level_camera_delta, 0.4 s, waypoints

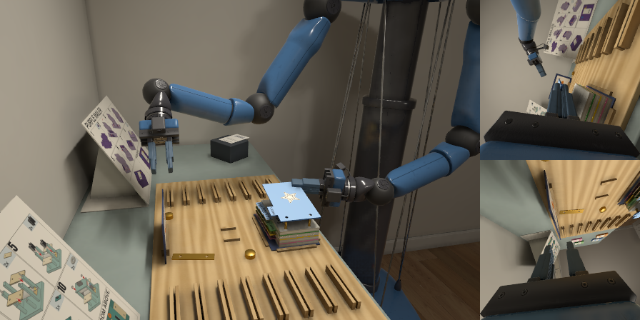R -184 301 731, 17 67 -72, 98 -2 22, 28. L 157 384 815, -100 -4 8, -3 99 13, 2. Base. Camera 489, 0 36 93, 100 -1 0

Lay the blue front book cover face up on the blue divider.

R496502503499500502500 L500503500500500500498 B500500500
